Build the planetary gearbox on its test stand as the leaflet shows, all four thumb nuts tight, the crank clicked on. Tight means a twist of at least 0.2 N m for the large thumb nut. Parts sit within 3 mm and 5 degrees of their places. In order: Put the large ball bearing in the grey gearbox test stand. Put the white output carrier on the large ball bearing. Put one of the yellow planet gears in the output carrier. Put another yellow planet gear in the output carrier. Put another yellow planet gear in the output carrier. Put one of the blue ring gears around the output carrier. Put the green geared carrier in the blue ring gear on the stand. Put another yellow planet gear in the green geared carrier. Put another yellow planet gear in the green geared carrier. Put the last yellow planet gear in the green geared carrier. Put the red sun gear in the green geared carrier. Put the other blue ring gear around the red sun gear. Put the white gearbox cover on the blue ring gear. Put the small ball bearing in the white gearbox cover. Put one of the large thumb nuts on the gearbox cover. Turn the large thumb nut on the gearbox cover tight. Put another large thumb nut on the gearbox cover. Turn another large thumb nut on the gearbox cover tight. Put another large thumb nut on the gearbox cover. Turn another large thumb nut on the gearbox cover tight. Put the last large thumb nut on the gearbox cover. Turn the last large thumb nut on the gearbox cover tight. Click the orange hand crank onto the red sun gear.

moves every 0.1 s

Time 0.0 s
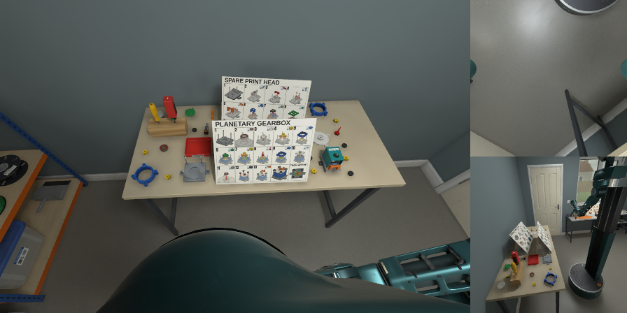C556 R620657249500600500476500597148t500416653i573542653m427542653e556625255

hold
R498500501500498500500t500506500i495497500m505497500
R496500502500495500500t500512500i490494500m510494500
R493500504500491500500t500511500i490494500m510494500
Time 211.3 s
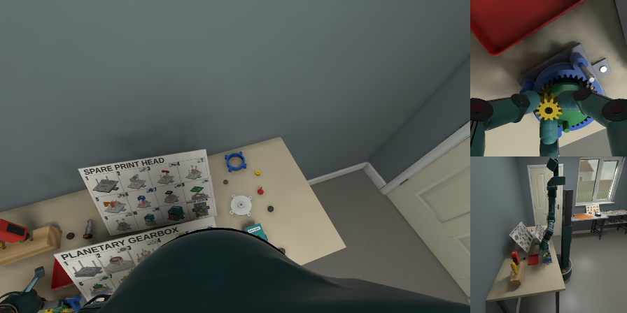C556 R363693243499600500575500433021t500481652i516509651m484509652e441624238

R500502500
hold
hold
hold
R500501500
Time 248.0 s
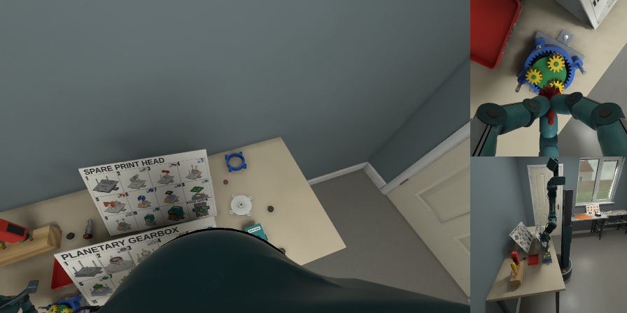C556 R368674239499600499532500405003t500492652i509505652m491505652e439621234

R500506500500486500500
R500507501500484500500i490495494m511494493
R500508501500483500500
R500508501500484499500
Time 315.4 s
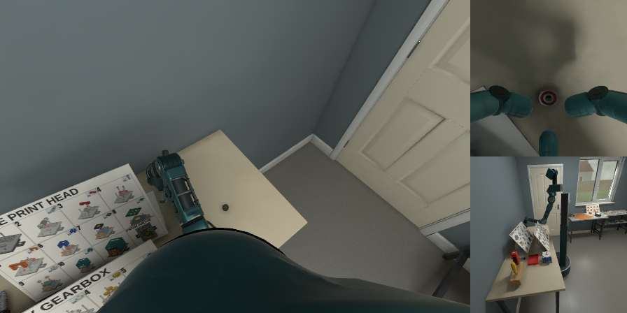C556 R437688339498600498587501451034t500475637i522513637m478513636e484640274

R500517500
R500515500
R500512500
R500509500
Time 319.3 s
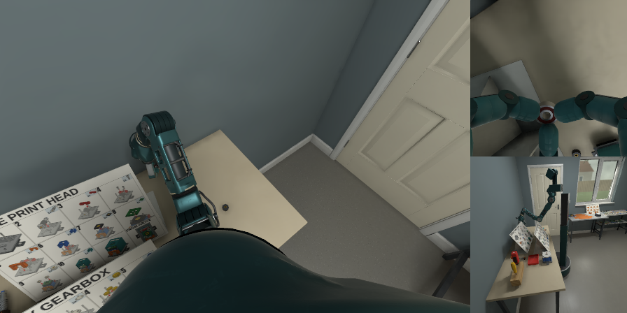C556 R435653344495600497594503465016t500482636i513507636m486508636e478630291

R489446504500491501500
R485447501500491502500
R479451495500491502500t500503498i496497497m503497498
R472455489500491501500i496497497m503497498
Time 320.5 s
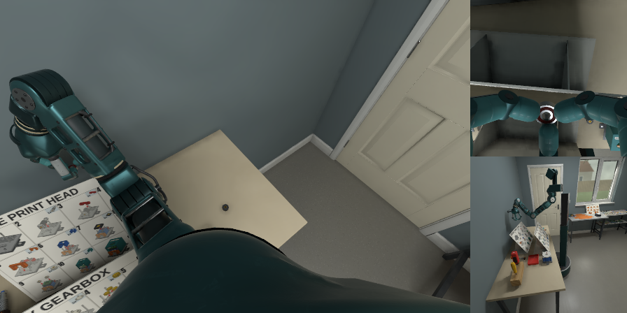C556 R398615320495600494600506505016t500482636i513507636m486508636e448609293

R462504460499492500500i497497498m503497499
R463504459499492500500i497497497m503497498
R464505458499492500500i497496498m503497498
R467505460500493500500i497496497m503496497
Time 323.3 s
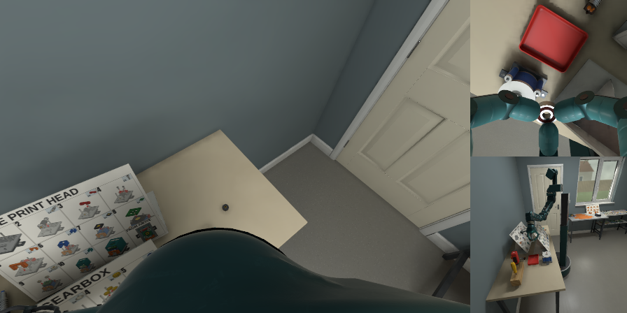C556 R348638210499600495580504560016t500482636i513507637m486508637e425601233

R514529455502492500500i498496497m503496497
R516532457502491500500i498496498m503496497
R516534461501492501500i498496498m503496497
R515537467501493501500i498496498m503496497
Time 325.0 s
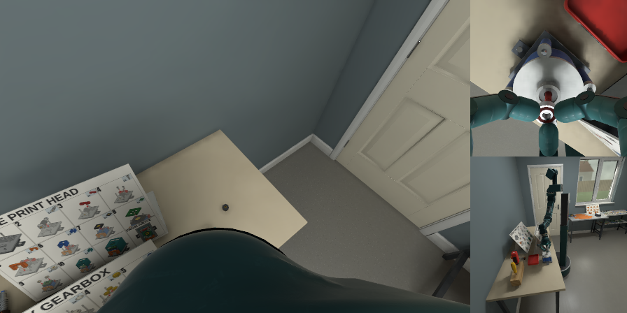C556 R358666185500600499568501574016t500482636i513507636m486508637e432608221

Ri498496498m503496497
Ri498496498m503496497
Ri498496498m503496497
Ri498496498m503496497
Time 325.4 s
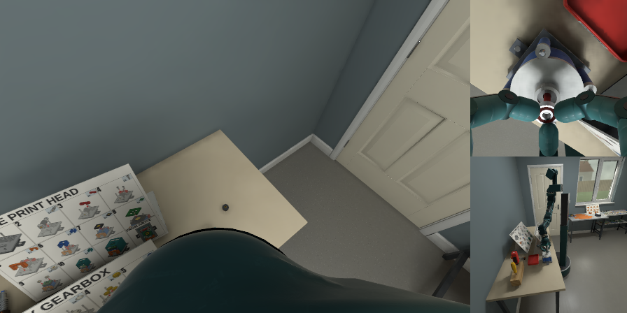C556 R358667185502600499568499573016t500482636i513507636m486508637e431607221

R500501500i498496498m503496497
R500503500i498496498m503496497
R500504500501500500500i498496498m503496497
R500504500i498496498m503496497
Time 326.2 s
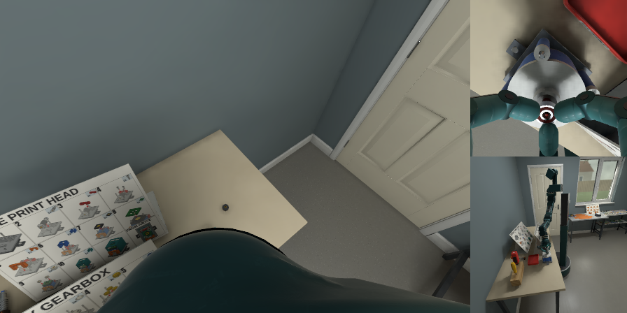C556 R359670185503600500568498573016t500482636i513507636m486508636e431607220

R500505500i498496498m503496497
R500505500i498496498m503496497
R500504500i498496498m503496498
R500503500i498496498m503496498
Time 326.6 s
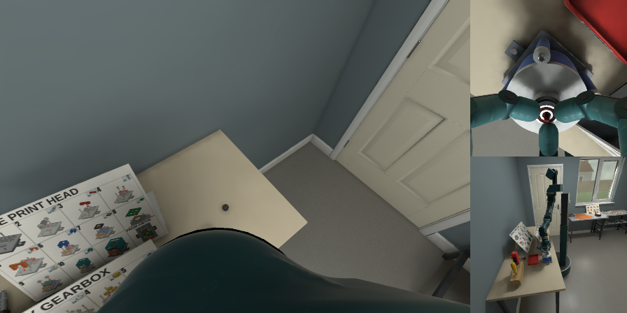C556 R358672185503600500568498573016t500482636i513507636m486508637e431606220

R500503500i498496498m503496497
R500503501i498496498m503496497
R499502501i498496498m503496497
R499501500i498496498m503496497
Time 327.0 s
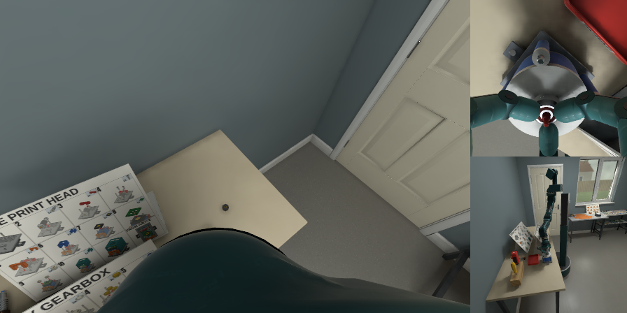C556 R358673185503600500568498573016t500482636i513507636m486508637e430606220

R499500499i498496498m503496497
R500500498i498496498m503496497
R501499499t500504498i498496498m503496497
Ri498496498m503496498
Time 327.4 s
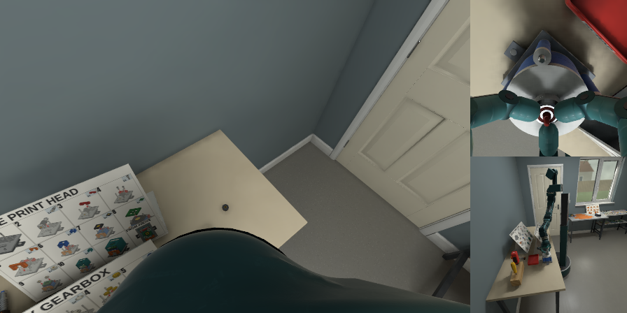C556 R358673185502600500568499573016t500482636i513507636m486508636e431606220

R502500501t500503498i498496498m503496498
Ri498496497m503496497
R500501502i498496497m503496497
Ri498496498m503496497
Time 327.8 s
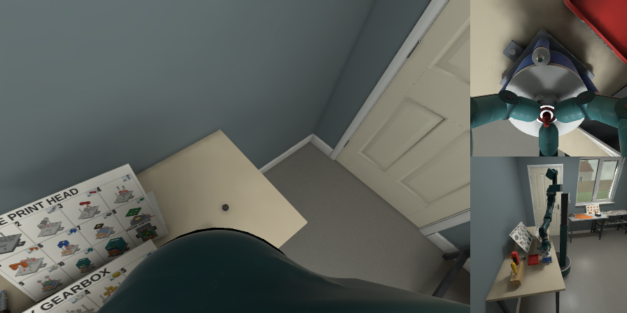C556 R359674185502600500568498573016t500482636i513507636m486508636e431607220

R498500501i498496498m503496497
R499500500i498496498m503496497
R500500499i498497498m503496498
Rt500502499i498497499m502497499
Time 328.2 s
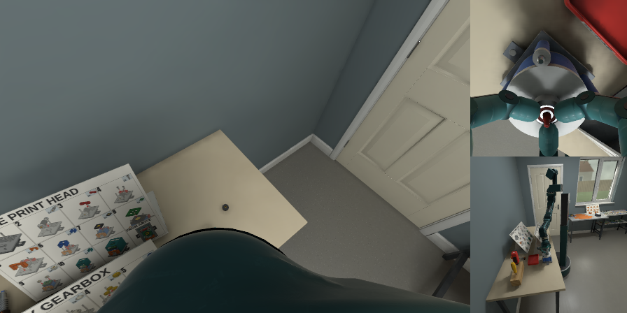C556 R358674185503600500568498573016t500482636i513507636m486508636e431606220

R501501500i498497499m502497499
R500501500i498497499m502497498
Ri498497498m502497498
Ri498497498m502497498
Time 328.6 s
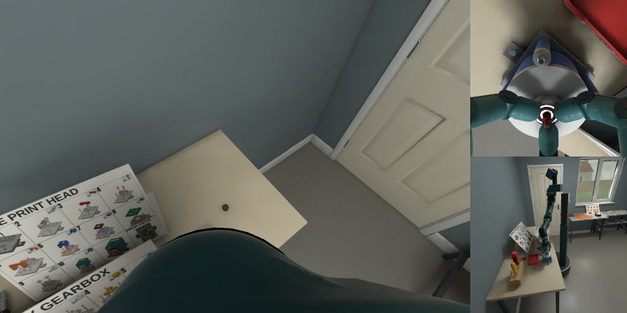C556 R358674185502600500568498573016t500482636i513507637m486508637e430606220

Ri498497498m502497498
Ri499498499m502498499
Rt500501500i500499500m501499500
Rt500499500i501500500m499500500
Rt500498500i501501500m499501500
Rt500497500i502501500m498501500
Rt500497500i503502500m497502500
Rt500495500i507504500m494503500
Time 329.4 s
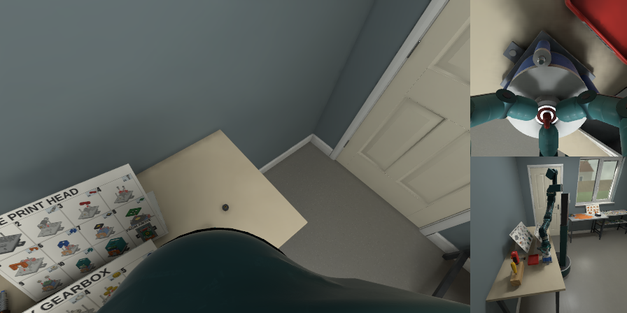C556 R358674185503600500568498573020t500480636i515508637m484509637e431606220

hold
hold
Rt500500501
R500499500t500501500
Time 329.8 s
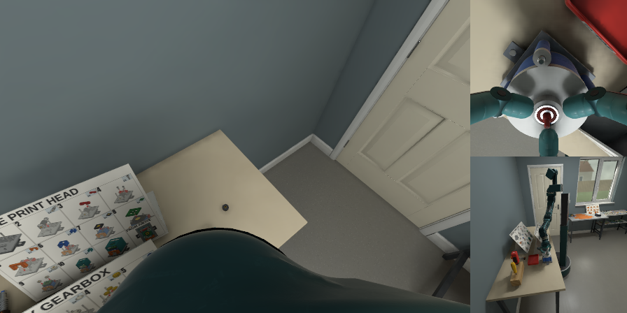C556 R358674185502600500568498573031t500476636i520512637m480512637e430606220

R501493500
R501485500
R500477500
R500473500
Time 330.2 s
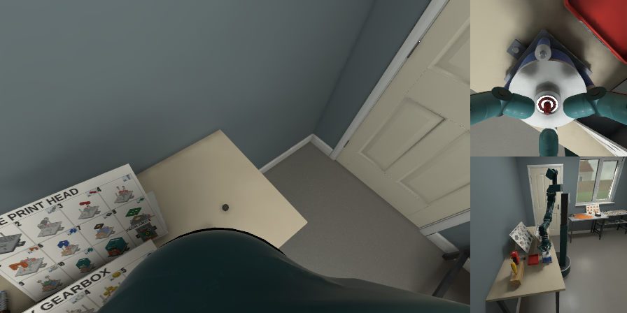C556 R359668185502600500568499573031t500477636i521512637m480512637e431607220

R500481501
hold
hold
hold
Rt500499500
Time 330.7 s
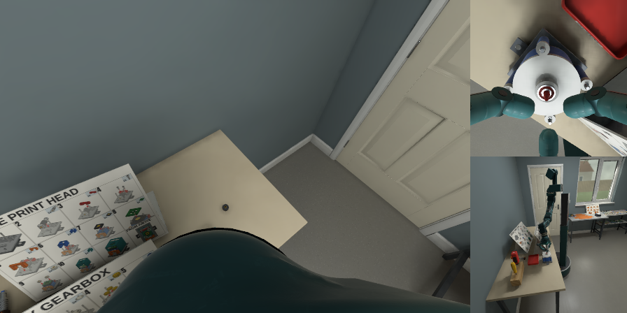C556 R359664185503600500568498573031t500477636i521512637m480512637e431607220

Rt500493506i506503506m494503506
Rt500477515i522513515m478513515
Rt500458517i537521517m463522517
Rt500449510i544525510m456526510
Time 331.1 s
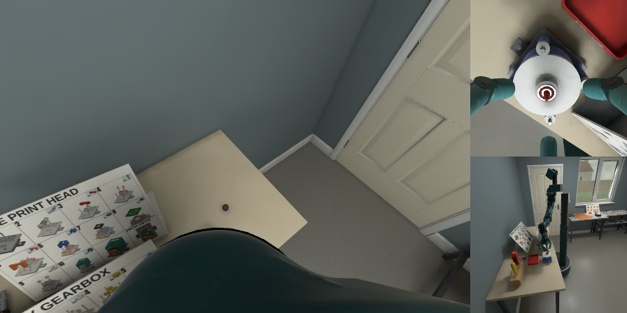C556 R358664185502600500568498573093t500445654i547527654m453527654e431607220

Rt500463502i530517502m470517502
Rt500479497i518510497m482510497
Rt500493498i507504498
hold
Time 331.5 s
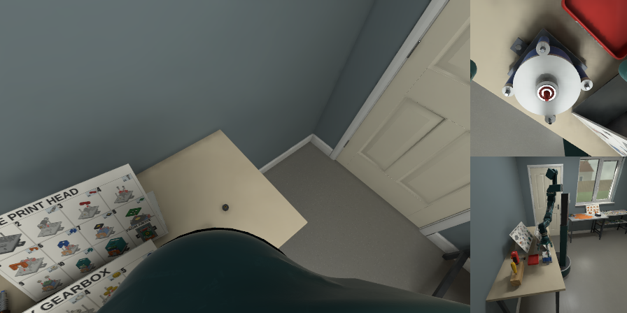C556 R358664185502600500568498573148t500416652i572542653m428541653e431607220

hold
hold
R499489500t500508500i497498500m504498500
R498478500t500513500i492495500m509495500
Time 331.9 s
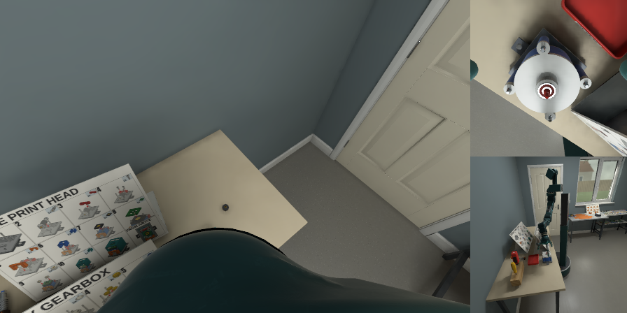C556 R358661185502600500568499574145t500420653i571541653m430540653e431607220

R499475500t500512500i490494500m511494500
R502480500t500509500i490495500m510494500
R502488500t500505500i491495500m510494500
R501495500t500504500i491495500m510494500
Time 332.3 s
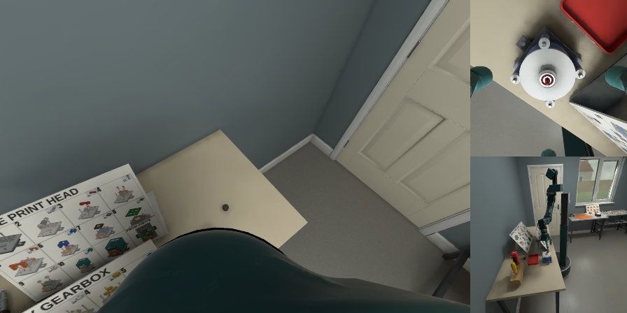C556 R358654185502600500568499573120t500432653i560535653m441534653e431606220

Rt500504500i491495500m510494500
Rt500506500i490495500m510494500
Rt500508500i490494500m510494500
R500499500t500508500i490494500m510494500
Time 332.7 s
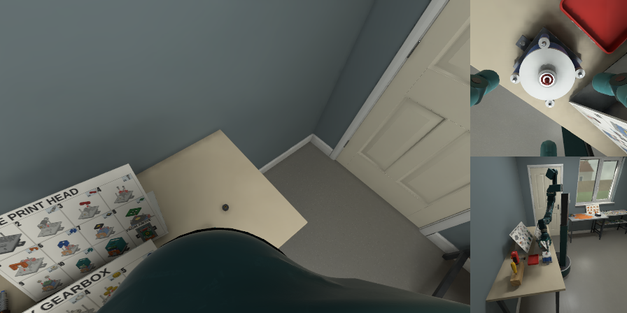C556 R358654185503600500568498573098t500438653i549528653m454527653e431606220

R500494500t500508500i490494500m510494500e500494500
R500485500t500508500i490494500m510494500e500485500
R500477500t500508500i490494500m510494500e500479500
R501473500t500509500i489494500m511494500e500477500
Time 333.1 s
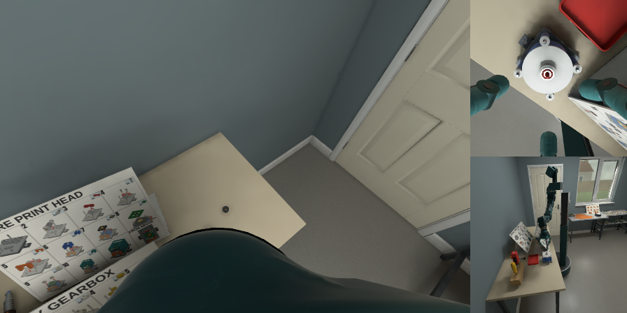C556 R358653185502600500568498573073t500448653i537521653m465520653e430606220

R501474500t500512500i489494500m511494500e500477500
R500476500t500512500i489494500m510494500e500477500
R500479501t500512500i494496500m505497500e500478500
R500482501t500513500i495497500m504498500e500479500
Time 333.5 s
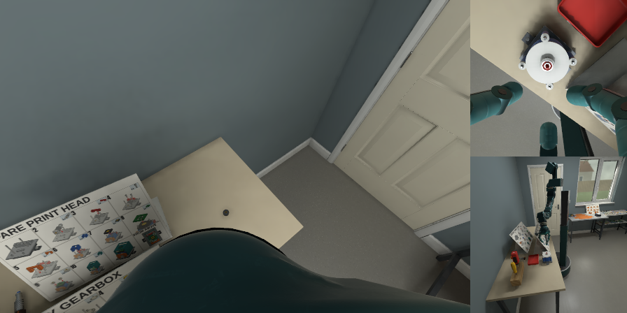C556 R358652185502600500568498573046t500462653i525515653m477514653e430606220

R500488500t500513500i496498500e501483500
Rt500502499i495497498m505497498
Rt500502500i498499500m501500500
Rt500502499i498499499m502499499
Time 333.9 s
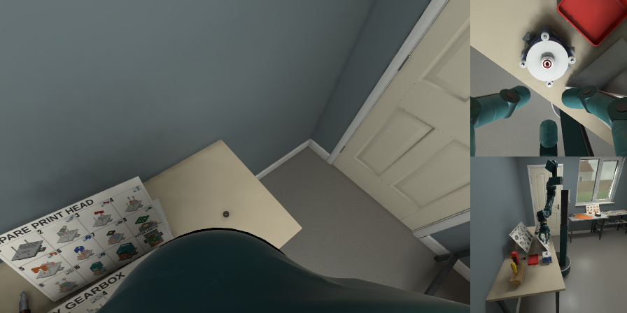C556 R358654185503600500568498573034t500471652i521512652m480512652e430606220

Rt500507498i495497498m504497498
Rt500501500i501500500m499501500
Rt500500501i499500500m500500501 B498500502
Rt500502500i497498499m503498499 B490500511
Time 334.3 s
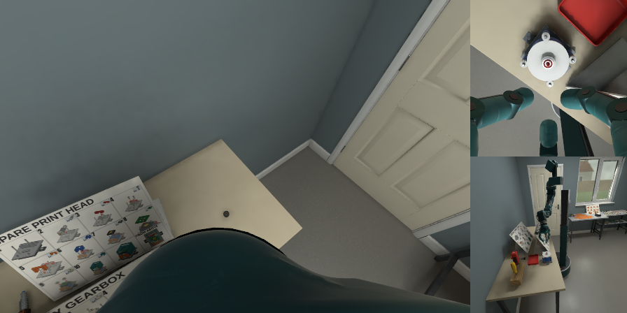C556 R358654185503600500568499573031t500474652i520511652m480511652e431606220

Rt500499500i501501500m499501500 B479500526
R501500496t500501500i503501501m498501501 B466499540
R502500493 B456498551
R502500492 B447497561
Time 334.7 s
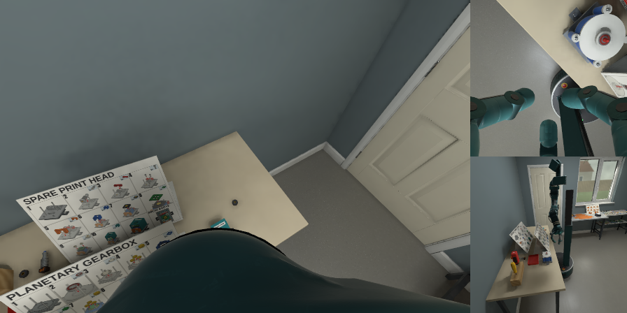C556 R359654185503600499568499573031t500475652i521512652m480512652e431606219

B441497568
B437496573
R502499501 B437496577
B438496576
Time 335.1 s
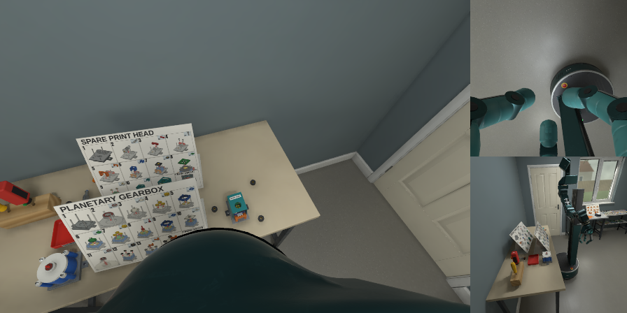C556 R359654185503600500568498573032t500476652i521512652m479512653e430606225

B442496570
B447497563
B456498552
R501499504 B466498539
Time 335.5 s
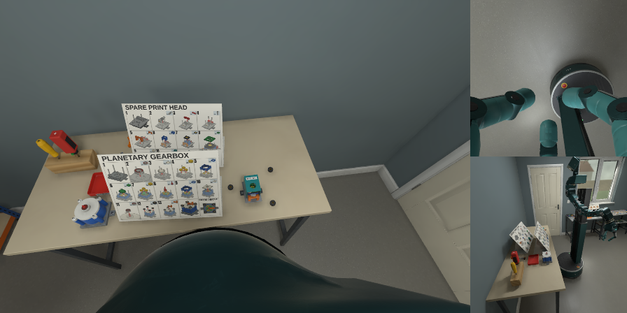C555 R359654185502600501568498573032t500476652i521512652m479512653e430606224

B479499526
R499499506 B491499511
R498499507
hold
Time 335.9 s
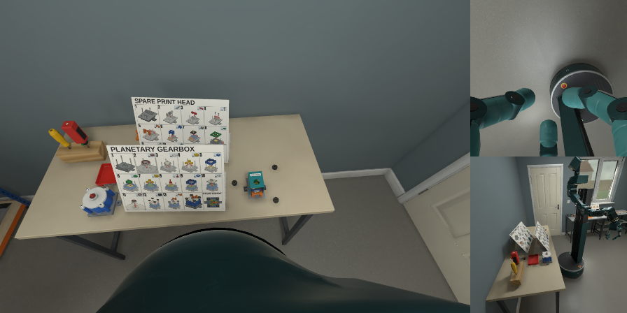C556 R358654185502600500568498573032t500476652i521512652m479512653e430606221

hold
hold
hold
B503500502
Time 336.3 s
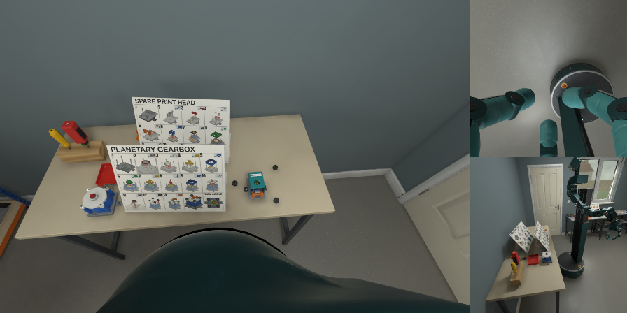C556 R358654185502600500568498573032t500476652i521512652m479512653e430606221

R500500501 B511500511
B525501526
R499500504 B539502544
B550503557
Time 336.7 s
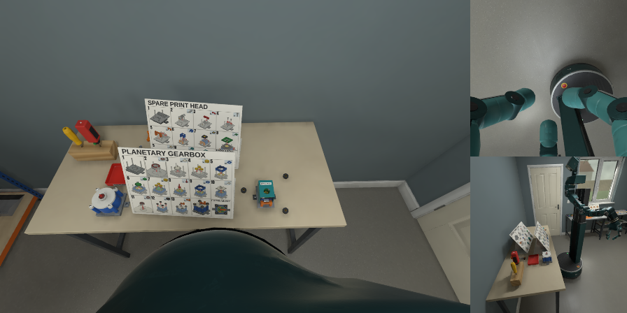C555 R358654186502600500568498573032t500476652i521512652m479512653e430606220

R499500503 B558504564
B563504569
B564505570
R499500499 B562505567
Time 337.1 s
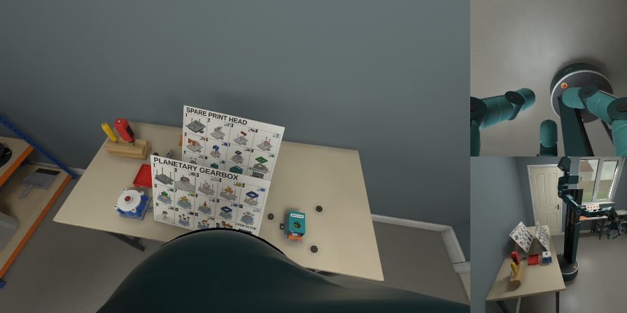C556 R358653185502600500568499573032t500476652i521512652m479512653e431606218

B556504559
B547503548
R500500499 B535502537
R501500498 B522502522
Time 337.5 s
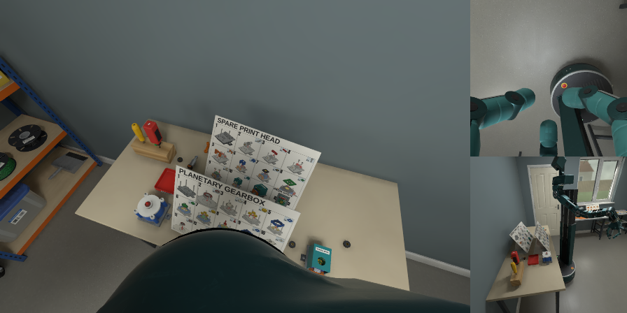C556 R359653184503600499568499573032t500476652i521512652m479512653e431606218

hold
R501500497
hold
hold
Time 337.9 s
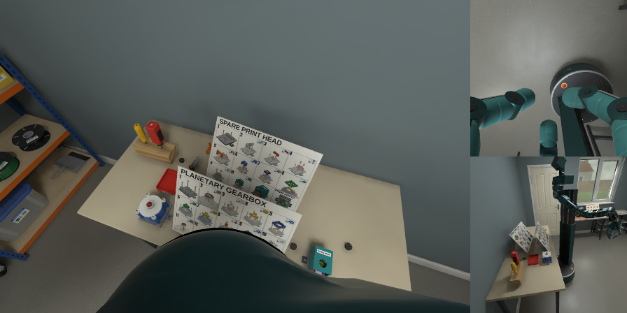C556 R358654186502600500568498573032t500476652i521512652m479512653e430606221

hold
hold
hold
hold
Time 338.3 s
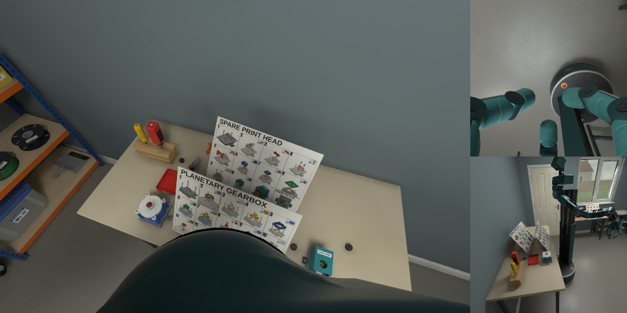C556 R358654185503600500568498573032t500476652i521512652m479512653e431606220

hold
R502500507500501500500 B500500500
R503500516500503499500
R504500524500504499500
